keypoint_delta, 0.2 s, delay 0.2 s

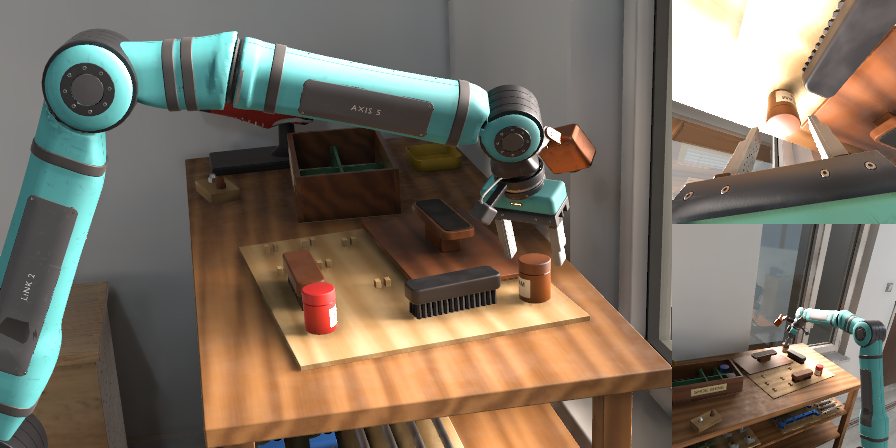R 249 591 1520, 19 94 29, -83 0 56, 66. Base. Camera 1472, -2 33 94, 100 7 0

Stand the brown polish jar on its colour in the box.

R500514500500500501500500501 B500500500
